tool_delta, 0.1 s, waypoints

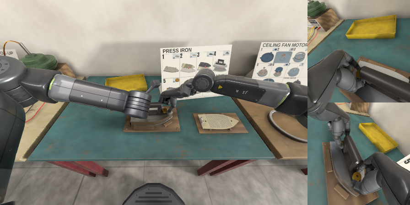R 55 404 326, -18 96 -23, -77 0 63, 10, tips 17 29 124, 16 65 125, 6 44 65, -10 41 58, -22 41 52. L -80 404 318, 19 95 23, 77 0 -63, 10, tips 14 -29 124, 15 -65 125, 7 -44 65, -9 -40 58, -22 -41 52. Base. Head 0 37. Camera 478, 0 73 68, 100 0 0

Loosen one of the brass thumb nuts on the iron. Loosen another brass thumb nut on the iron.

R499500500500500499503t499498500i500502500m500500499r500500500l501499501 L500500500500499499501t500501500i501500500m500500500r500500500l501500500 B500501500
